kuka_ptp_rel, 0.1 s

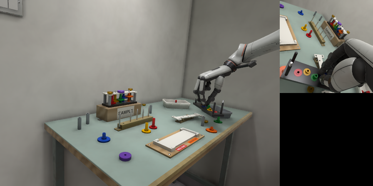R joints 9 26 75 14 96 -123, 665 63 907, 1 9 -100, 22 97 9, 0, tips 22 58 176, 33 75 177, 9 78 178, -14 61 80, -31 59 72. Torso joints 302. Base. Camera -83 515 1065, 97 -16 -17, -15 -99 7

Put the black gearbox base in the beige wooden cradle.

PTP_REL {A1 -1.54, A2 -4.27, A3 5.76, A4 2.34, A5 -5.76, A6 5.41}
GRIP(0.5)
SET_index({index_x 0.3, index_y 0.9, index_z 0.3})
